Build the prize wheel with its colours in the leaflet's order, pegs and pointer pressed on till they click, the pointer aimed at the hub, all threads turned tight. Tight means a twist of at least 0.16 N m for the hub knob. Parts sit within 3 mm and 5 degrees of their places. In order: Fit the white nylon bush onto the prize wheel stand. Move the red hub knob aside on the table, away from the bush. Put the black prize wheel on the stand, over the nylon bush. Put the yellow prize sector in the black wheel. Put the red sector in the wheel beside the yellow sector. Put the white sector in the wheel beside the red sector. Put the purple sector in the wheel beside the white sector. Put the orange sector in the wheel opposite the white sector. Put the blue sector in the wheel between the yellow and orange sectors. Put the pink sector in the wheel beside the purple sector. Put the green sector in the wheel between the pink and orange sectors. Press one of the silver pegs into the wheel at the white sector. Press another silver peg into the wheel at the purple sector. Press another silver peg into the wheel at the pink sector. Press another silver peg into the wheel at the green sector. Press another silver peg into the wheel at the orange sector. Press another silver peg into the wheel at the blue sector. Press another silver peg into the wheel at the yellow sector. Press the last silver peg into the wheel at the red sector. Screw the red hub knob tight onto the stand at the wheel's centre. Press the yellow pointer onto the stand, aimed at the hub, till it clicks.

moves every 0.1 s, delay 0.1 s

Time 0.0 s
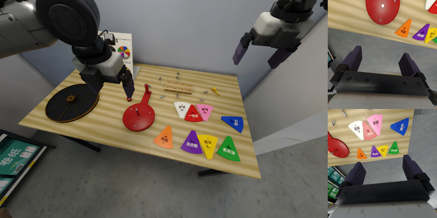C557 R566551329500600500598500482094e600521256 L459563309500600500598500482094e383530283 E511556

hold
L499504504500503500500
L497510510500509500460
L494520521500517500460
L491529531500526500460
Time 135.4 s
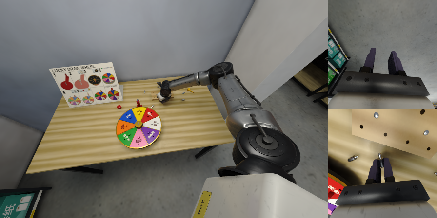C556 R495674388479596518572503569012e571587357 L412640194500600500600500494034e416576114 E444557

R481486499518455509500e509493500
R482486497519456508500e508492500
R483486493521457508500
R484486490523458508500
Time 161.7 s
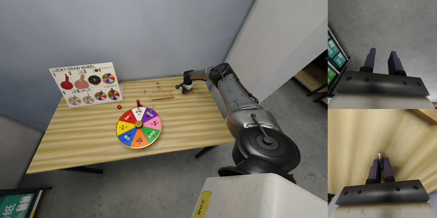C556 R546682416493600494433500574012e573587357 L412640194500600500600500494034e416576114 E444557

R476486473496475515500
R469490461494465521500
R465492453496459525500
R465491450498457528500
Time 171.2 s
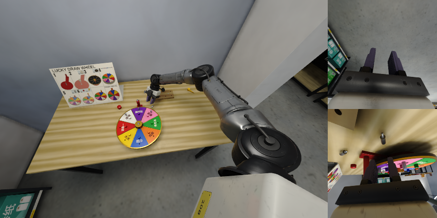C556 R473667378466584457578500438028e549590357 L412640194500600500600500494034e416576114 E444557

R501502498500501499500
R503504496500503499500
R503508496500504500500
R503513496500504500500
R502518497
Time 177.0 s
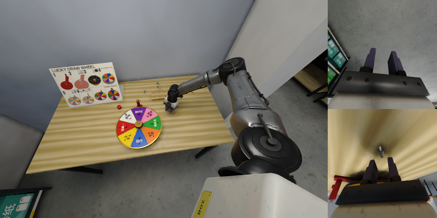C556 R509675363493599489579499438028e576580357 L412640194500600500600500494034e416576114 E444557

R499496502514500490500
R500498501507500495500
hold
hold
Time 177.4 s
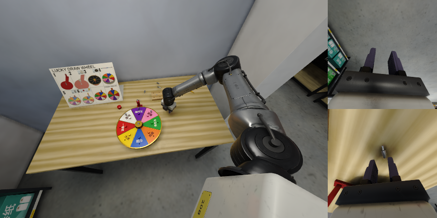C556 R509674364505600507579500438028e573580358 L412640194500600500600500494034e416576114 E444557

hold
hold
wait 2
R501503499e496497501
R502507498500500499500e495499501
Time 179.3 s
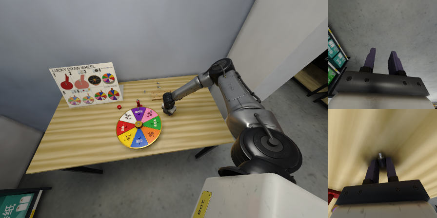C556 R510683364505600506579500438013e569583358 L412640194500600500600500494034e416576114 E444557

hold
hold
hold
R502498498
R501493498500500500500
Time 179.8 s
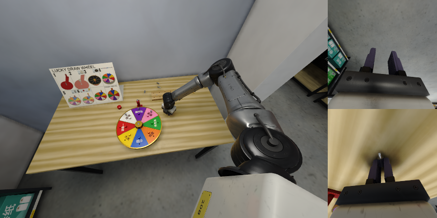C556 R510683363506600506579500438012e569583358 L412640194500600500600500494034e416576114 E444557

R498485497496501504500
R494479495490503509500
R491476489482506515500
R487475483476507521500
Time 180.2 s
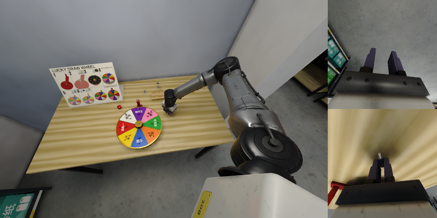C556 R508675360493599492576500435012e576580357 L412640194500600500600500494034e416576114 E444557

R483474479473508525500
R481475478473509527500
R480477478474509527500
R480479479476508527500
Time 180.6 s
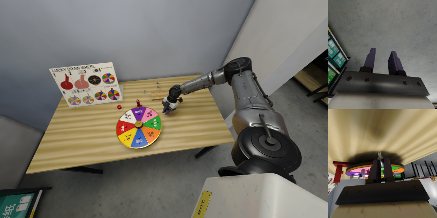C556 R500665351456580460567500426012e586581355 L412640194500600500600500494034e416576114 E444557

R480482479477508527500
R480485478479508527500
R480489478480508528500
R481495480480508528500
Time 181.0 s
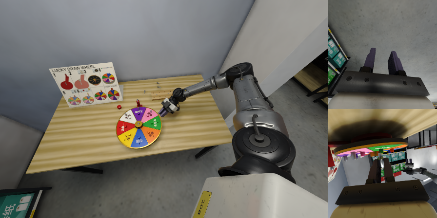C556 R492658342426542447558500419012e588588352 L412640194500600500600500494034e416576114 E444557

R484500483482508526500e493531494
R489504488488506519500e491526495
R494505494493504511500
R498503498497502505500
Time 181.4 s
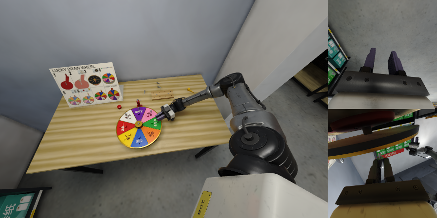C556 R487659337414510449551500414012e585599350 L412640194500600500600500494034e416576114 E444557

hold
hold
hold
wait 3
R501502498
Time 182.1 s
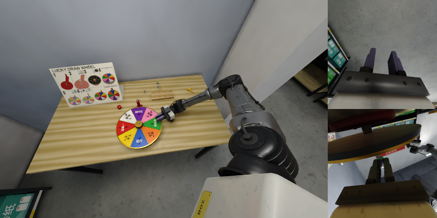C556 R487659337414508450550500413012e585600350 L412640194500600500600500494034e416576114 E444557

R503503497
R503503497
R503503498
R501503499
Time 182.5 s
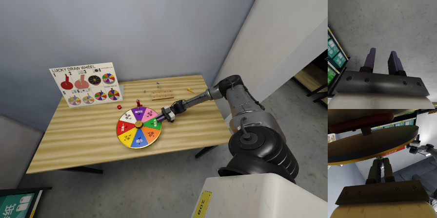C556 R488661336414508450550500413012e586600350 L412640194500600500600500494034e416576114 E444557

R500504499
R500505500
R500506500
R500505500
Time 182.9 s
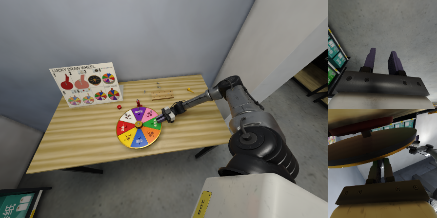C556 R488662336414508450550500414012e585601350 L412640194500600500600500494034e416576114 E444557

R500505500
R500505500
R500505500
hold
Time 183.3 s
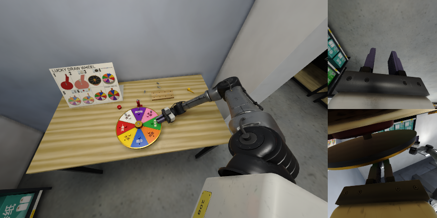C556 R488664336414508450550500414012e584603349 L412640194500600500600500494034e416576114 E444557

hold
hold
R501504499
R501506499
R500508499
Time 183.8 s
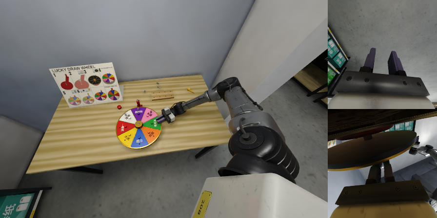C556 R488665336414507450550500414012e584603349 L412640194500600500600500494034e416576114 E444557

R500509499
hold
hold
R500503499
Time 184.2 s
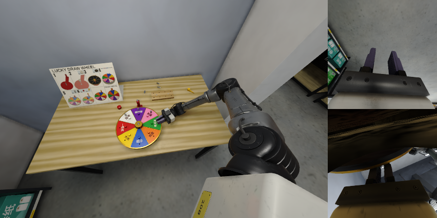C556 R488666336414507450550500414012e584604349 L412640194500600500600500494034e416576114 E444557

R500502501
R499500505
R498499510
R495498517
R493498521
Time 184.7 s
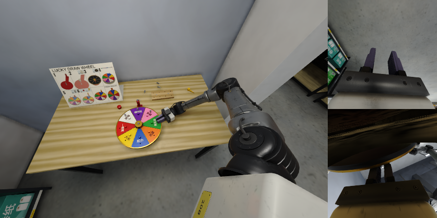C556 R488666339414508450550500414012e583603350 L412640194500600500600500494034e416576114 E444557

R490498523
R487500523
R485500522
R484500521e481503503
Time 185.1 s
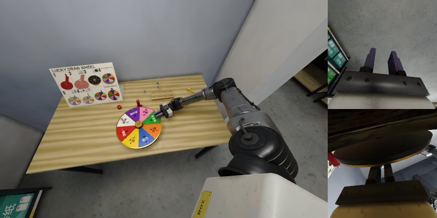C556 R483665348414508450550500414012e577605350 L412640194500600500600500494034e416576114 E444557

R484500518
R485500515
R489500510
R493500506
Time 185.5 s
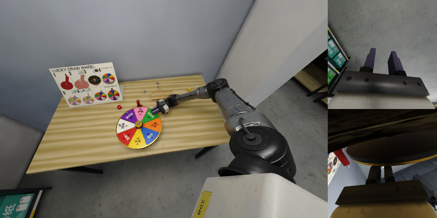C556 R477665356414508450550500414012e570607351 L412640194500600500600500494034e416576114 E444557

R496500503
hold
hold
hold
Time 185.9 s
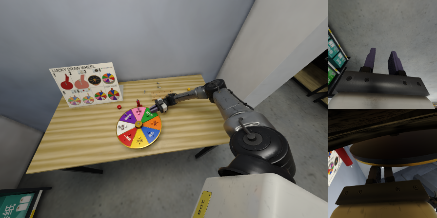C556 R476665357414508450550500414012e569607351 L412640194500600500600500494034e416576114 E444557

R500500500500500500516
hold
hold
hold
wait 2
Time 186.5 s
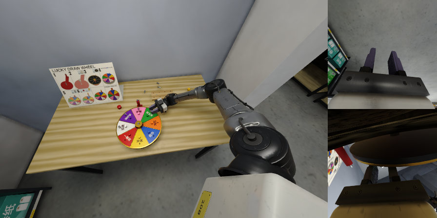C556 R476665357414508450550500414028e569607351 L412640194500600500600500494034e416576114 E444557

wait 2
R502498501
R504495502
R505490503501500497500
R505485503503500494500
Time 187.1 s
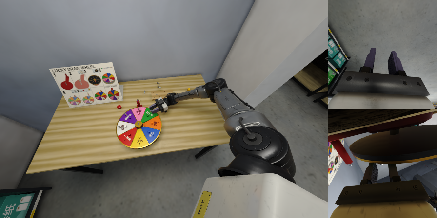C556 R477663357414510450550500413028e571605352 L412640194500600500600500494034e416576114 E444557

R505480503507500490500
R504477502509500485500
R503474502511499481500
R502473501512499479500
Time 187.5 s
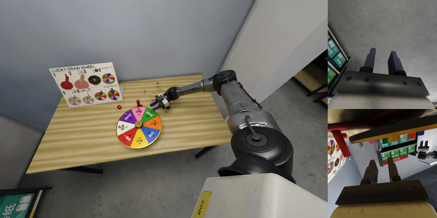C556 R479653358419533452550500414028e578591355 L412640194500600500600500494034e416576114 E444557

R501473501513500478500
R502473502512500479500
R503474502511500480500
R503477502511500481500
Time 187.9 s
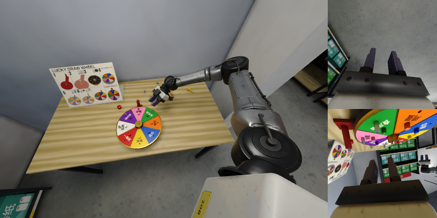C556 R479642359434564461551500414028e581577357 L412640194500600500600500494034e416576114 E444557

R502482502509500486500e495479503
R501489501505500490500
R500495500502500495500
R500499500501500498500
